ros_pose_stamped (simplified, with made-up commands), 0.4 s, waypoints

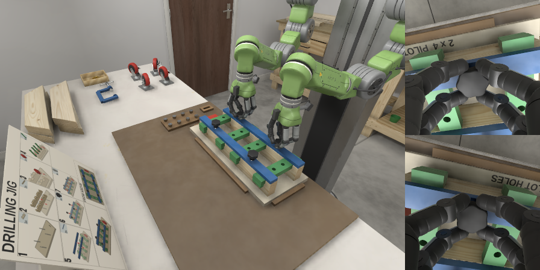R 465 -72 983, 0 1 -100, -24 97 1, 5, tips 20 -9 143, 18 12 144, -18 11 145, -18 -12 144. L 464 137 983, 0 -1 -100, 22 98 -1, 6, tips 20 10 144, 18 -12 145, -18 -12 144, -18 12 145. Base. Camera 997 521 1481, -40 -68 -61, -85 52 -1
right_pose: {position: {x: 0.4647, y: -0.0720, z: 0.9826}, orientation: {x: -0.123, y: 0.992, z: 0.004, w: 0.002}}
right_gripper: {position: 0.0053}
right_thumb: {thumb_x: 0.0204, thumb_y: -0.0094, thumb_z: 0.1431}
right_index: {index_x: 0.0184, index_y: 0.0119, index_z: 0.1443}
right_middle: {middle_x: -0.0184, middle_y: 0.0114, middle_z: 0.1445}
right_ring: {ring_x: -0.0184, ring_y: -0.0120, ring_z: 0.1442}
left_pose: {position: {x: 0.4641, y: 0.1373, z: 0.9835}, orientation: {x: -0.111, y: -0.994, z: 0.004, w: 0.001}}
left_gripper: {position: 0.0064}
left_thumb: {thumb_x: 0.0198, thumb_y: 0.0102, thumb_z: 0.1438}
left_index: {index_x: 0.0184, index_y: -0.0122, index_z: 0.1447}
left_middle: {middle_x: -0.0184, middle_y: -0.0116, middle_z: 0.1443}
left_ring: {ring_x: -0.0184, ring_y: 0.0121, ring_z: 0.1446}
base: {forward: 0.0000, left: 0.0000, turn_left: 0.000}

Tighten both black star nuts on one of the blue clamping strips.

right_pose: {position: {x: 0.4639, y: -0.0720, z: 0.9839}, orientation: {x: 0.366, y: 0.931, z: 0.002, w: -0.001}}
right_gripper: {position: 0.0000}
right_thumb: {thumb_x: 0.0183, thumb_y: 0.0118, thumb_z: 0.1303}
right_index: {index_x: 0.0184, index_y: -0.0243, index_z: 0.1205}
right_middle: {middle_x: -0.0184, middle_y: -0.0250, middle_z: 0.1197}
right_ring: {ring_x: -0.0184, ring_y: 0.0248, ring_z: 0.1203}
left_pose: {position: {x: 0.4630, y: 0.1373, z: 0.9837}, orientation: {x: -0.568, y: -0.823, z: 0.002, w: 0.003}}
left_gripper: {position: 0.0000}
left_thumb: {thumb_x: 0.0179, thumb_y: -0.0117, thumb_z: 0.1309}
left_index: {index_x: 0.0184, index_y: 0.0254, index_z: 0.1199}
left_middle: {middle_x: -0.0184, middle_y: 0.0241, middle_z: 0.1204}
left_ring: {ring_x: -0.0184, ring_y: -0.0255, ring_z: 0.1198}
base: {forward: 0.0001, left: 0.0000, turn_left: 0.000}
